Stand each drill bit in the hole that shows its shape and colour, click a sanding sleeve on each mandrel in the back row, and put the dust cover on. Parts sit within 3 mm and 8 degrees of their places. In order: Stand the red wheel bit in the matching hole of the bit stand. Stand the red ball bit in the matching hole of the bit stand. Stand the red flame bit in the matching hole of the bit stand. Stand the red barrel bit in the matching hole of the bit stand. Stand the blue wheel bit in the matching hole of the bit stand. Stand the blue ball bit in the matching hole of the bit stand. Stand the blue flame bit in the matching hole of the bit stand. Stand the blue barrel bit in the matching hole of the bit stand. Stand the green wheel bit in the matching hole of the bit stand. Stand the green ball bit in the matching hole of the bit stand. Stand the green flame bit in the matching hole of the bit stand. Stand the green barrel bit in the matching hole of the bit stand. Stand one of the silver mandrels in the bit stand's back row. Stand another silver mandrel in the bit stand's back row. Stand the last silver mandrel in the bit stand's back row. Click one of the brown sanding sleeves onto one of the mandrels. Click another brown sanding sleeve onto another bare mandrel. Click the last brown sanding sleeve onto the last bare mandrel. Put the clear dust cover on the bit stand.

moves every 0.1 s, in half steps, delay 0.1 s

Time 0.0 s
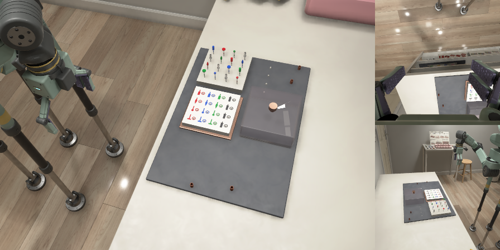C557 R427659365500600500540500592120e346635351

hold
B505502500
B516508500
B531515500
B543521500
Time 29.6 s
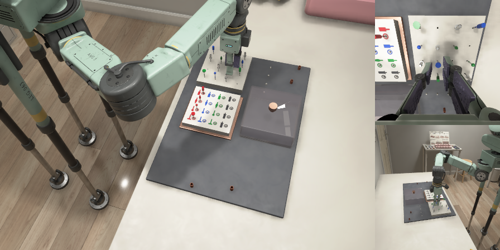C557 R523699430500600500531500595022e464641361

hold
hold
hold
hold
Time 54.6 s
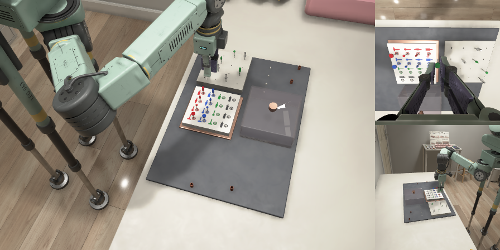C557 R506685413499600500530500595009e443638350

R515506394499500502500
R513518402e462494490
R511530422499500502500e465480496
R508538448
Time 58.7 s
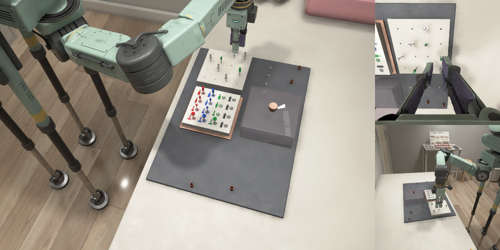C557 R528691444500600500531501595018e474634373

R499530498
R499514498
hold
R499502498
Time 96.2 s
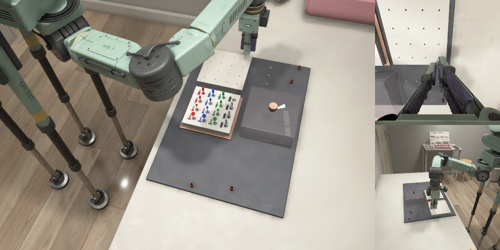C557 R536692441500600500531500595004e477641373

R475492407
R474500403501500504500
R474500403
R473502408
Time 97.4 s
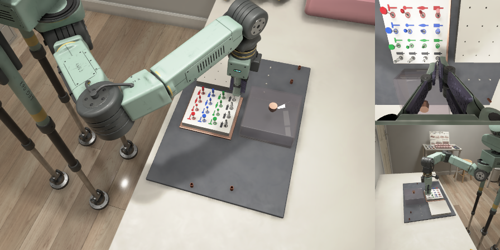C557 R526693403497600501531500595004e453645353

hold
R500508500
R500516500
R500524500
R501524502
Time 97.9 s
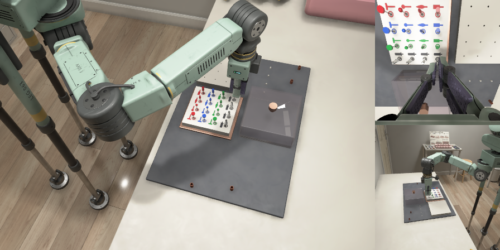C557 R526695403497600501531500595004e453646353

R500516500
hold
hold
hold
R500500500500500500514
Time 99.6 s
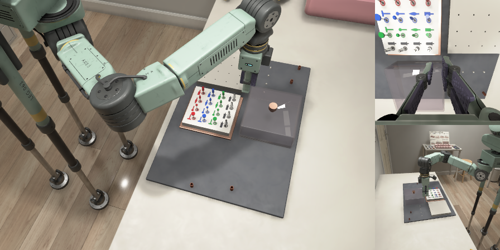C557 R535691406497600501531500595018e461644358

R602502541499500496500
R599510540
R597522540498500494500
R583534534
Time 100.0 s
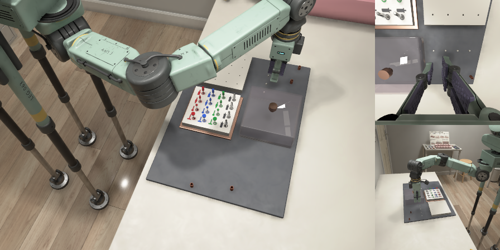C557 R553691414498600501531499595018e478645373

R566542527
R542540517
R523534508
R509522502
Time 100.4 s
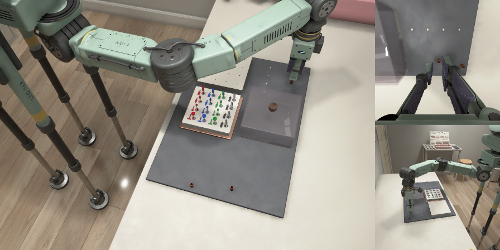C557 R569699421499600501531500595018e487648385

hold
R500504500
hold
hold
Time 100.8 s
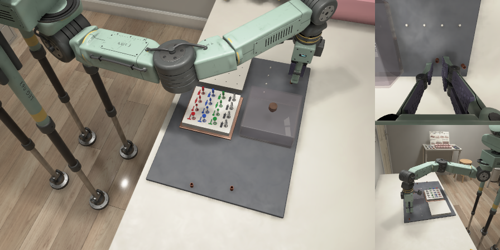C557 R570702421500600500531500595018e488650385

R500516500500500500497
R499532498
R499532498
R500518500
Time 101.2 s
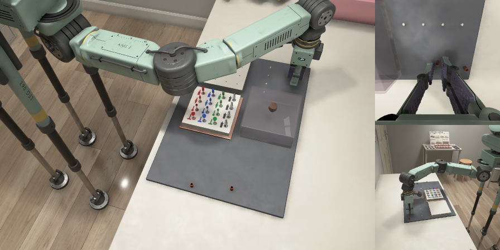C557 R570706421500600500531500595015e488651385

R500506500
hold
hold
R500500500500500500485
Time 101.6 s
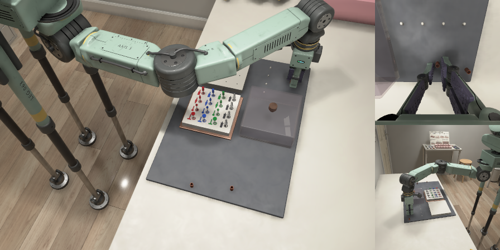C557 R570707421500600500531500595015e488653385

hold
hold
hold
hold
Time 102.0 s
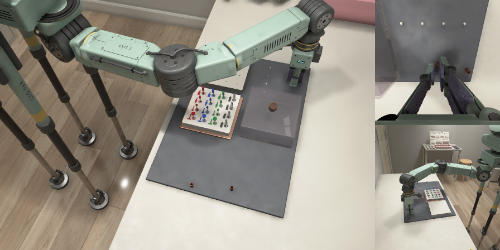C557 R570707421500600500531500595007e488653385

hold
hold
hold
R500490500
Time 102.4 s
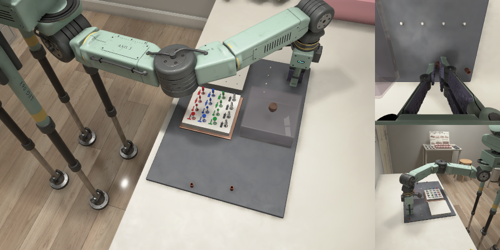C557 R570707421500600500531500595007e488653385

R500474500
R493452496
R478434488
R455432476
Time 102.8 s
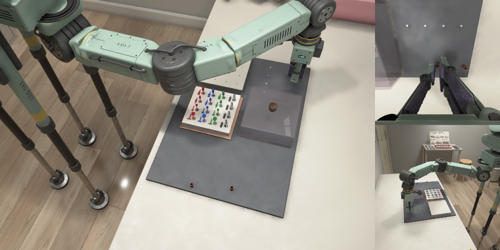C557 R569701421500600500531500595007e487650385

R433440463
R416460456
R409476452
R403490447
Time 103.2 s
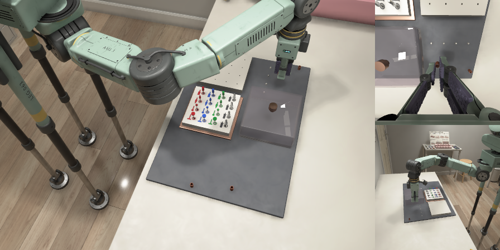C557 R555690413501600500531500595007e478644373

R405498446
R406502448
R409504452
R424506460
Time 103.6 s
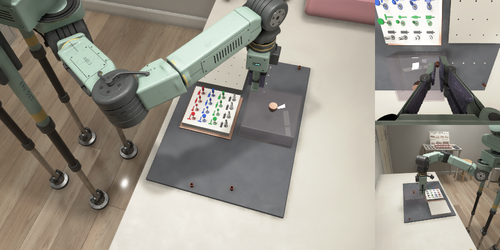C557 R536689402501600500531499595007e460643358

R438510466
R458510477
R473510487
R488506493
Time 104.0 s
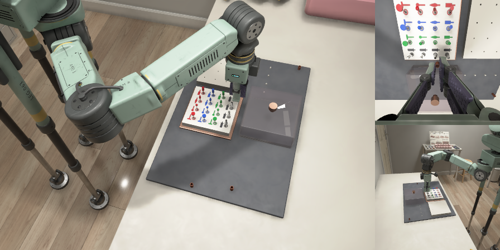C557 R524690396500600500531499595007e448644351

hold
hold
hold
R500512500
R500522500
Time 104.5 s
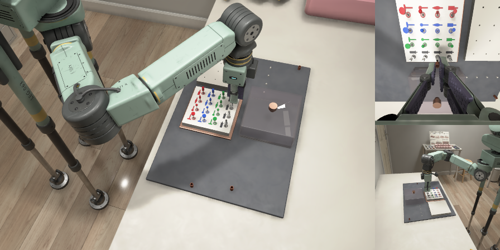C557 R523691395500600500531500595007e446645350

R500524500
R500518500
R500518500
R500518500
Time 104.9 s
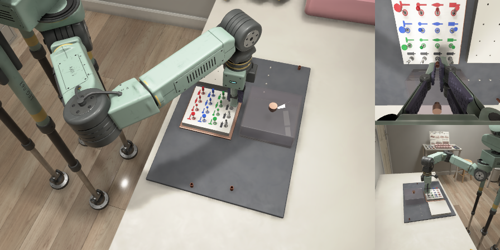C557 R523695395500600501531500595007e446647349

R500518500
R500514500
R500510500
hold
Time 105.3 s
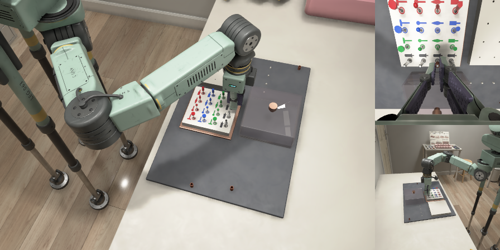C557 R523698395500600500531500595007e446648349

hold
R500498500
R500492500
R500490500
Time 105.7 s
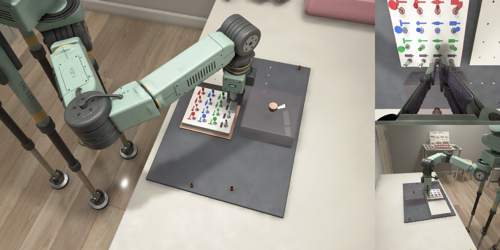C557 R523698395500600500531500595007e446648349

hold
hold
hold
R502504499
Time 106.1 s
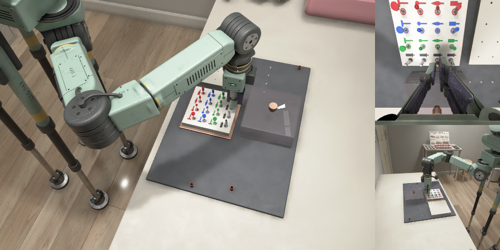C557 R523697395500600500531500595007e446648349

R502508499500500500515
R500508500500500500511
hold
hold
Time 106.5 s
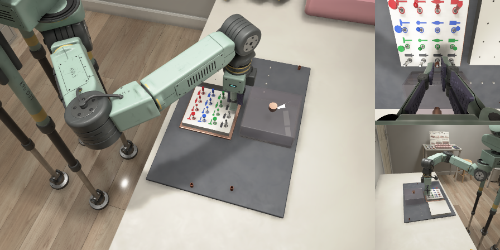C557 R523698395500600500531500595017e446648349

R500496500
R500480500
R500462494
R498462463
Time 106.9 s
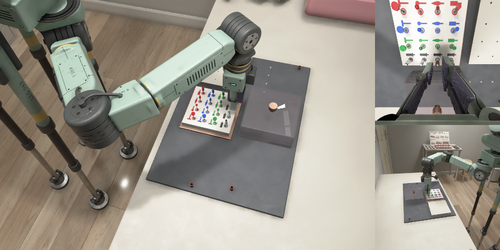C557 R523696395500600501531499595018e446647349

R495474426
R494488402
R494496393
R491500392
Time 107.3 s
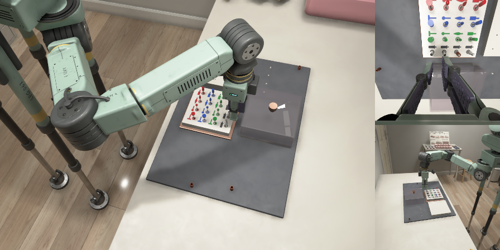C557 R522691380500600501531499595018e441646347

R491502392
R493504392
R493506390
R492516394
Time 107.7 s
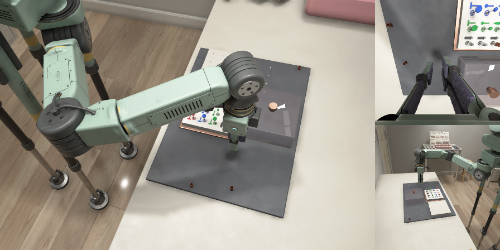C557 R521691360500600501531499595018e434648345

R493526404
R496536422
R498540442
R499536469
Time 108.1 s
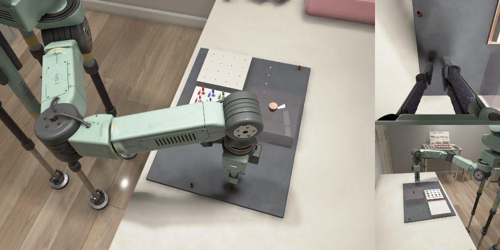C557 R520697339500600501531499595018e431651344

R500528485
R499516496
R500506500
hold
